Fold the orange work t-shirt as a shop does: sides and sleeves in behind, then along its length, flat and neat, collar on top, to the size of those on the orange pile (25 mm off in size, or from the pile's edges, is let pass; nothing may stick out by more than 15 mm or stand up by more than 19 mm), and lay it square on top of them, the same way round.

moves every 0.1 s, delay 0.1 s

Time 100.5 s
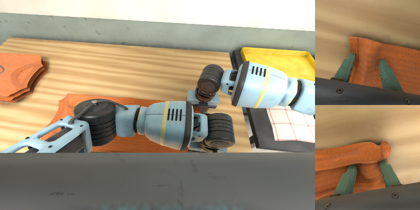C557 R541643332500600501599500489045e604570292 L538643287501600500401501512045e460586292 E500557

R497503500500500500496 L496503501500500501494
R497503500 L496503501
R498503500500500501496 L497503500500500501496
R497503500 L496503500
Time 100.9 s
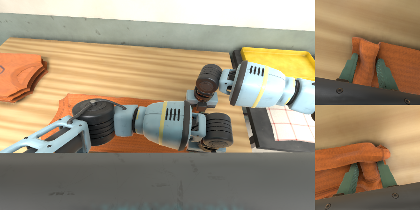C557 R540643332501600500599499489038e603570292 L537643287500600500401500511037e459586292 E500557

R498503500500500500496 L496503501500500500496
R497503500 L496503501
R498503500500500500495 L497503501500500501496
R498503501 L497503500
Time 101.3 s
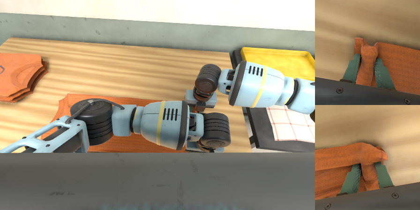C557 R539643332500600500599500489030e603571292 L536643287501600500401501511029e458587293 E500557

R498503501500500500496 L497503500500500501495
R497503500 L496503501
R497503500500500500496 L496503501500500501496
R497503500 L496503501
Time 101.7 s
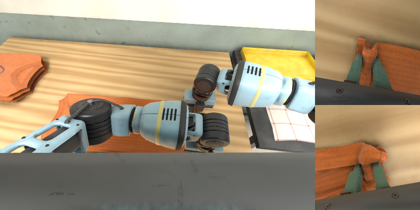C557 R538643332500600501599500489022e602571293 L535643287501600500401501511021e457587293 E500557

R497503500500500501491 L496503500500500500491
R497503500500500501491 L496503500500500500491
R497503500500500500495 L496503501500500501495
R497503500500500500495 L496503501500500501495
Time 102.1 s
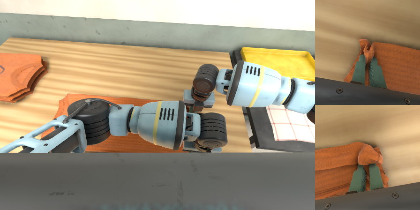C557 R537643332500600501599500489009e602571293 L534643287501600500401501511009e456587293 E500557

R497503500
L498503500
hold
hold
